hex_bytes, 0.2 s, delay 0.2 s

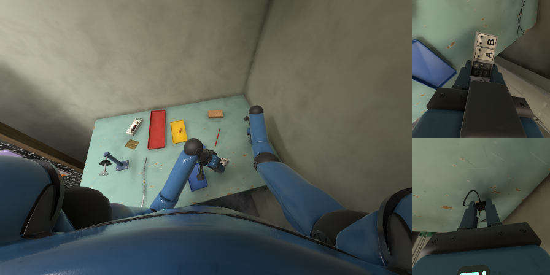R 316 772 459, 20 94 -27, 80 0 60, 23. L 60 670 240, 49 87 -6, 79 -47 -40, 44. Base. Camera 812, 0 85 53, 100 0 0

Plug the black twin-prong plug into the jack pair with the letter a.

7C974668878F99F7D6FF7800800800800800800A28800800800
